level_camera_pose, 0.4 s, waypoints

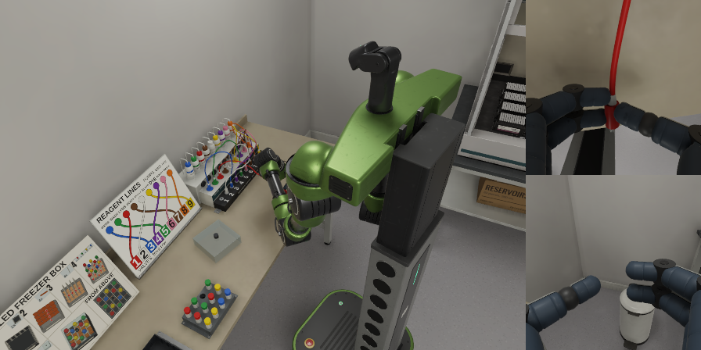R 459 1192 1569, 15 7 99, 99 -8 -15, 22, tips 0 -20 130, 12 19 131, -12 19 131. L 3 1252 1281, 7 99 -7, 73 0 68, 3, tips 0 9 125, 12 -11 130, -12 -12 132. Base. Camera 2121, -5 67 74, 100 7 0
R615798642515507599599492485022t500500500i500500500m500500500 L501813570507599493573500568003t500500500i500500500m500500500 B500500500

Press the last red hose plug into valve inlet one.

R615798642515506599599492485023 L491805570498595532580482558000t500484488i500517489m500520486
